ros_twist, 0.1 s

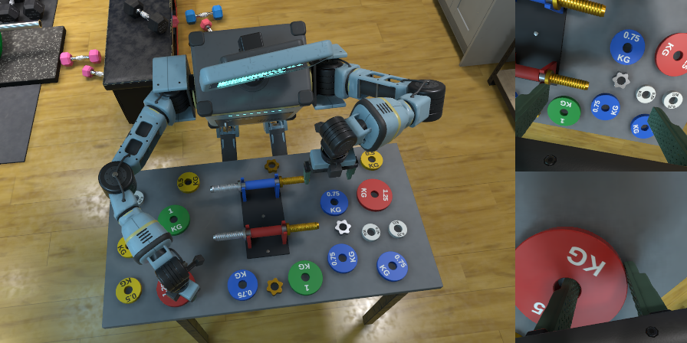R 632 -280 812, 0 0 -100, 60 80 0, 51. L 430 177 1088, 0 0 -100, 0 100 0, 110. Base. Camera 983 -60 2151, -49 3 -87, 12 99 -2

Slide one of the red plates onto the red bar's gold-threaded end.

right_twist: {linear: {x: -0.009, y: 0.009, z: 0.110}, angular: {x: 0.09, y: 0.09, z: 0.00}}
right_gripper: {position: 0.041}
left_twist: {linear: {x: 0.000, y: -0.010, z: 0.000}, angular: {x: 0.00, y: 0.00, z: 0.00}}
left_gripper: {position: 0.070}
cmd_vel: {linear: {x: 0.000, y: 0.000}, angular: {z: 0.00}}
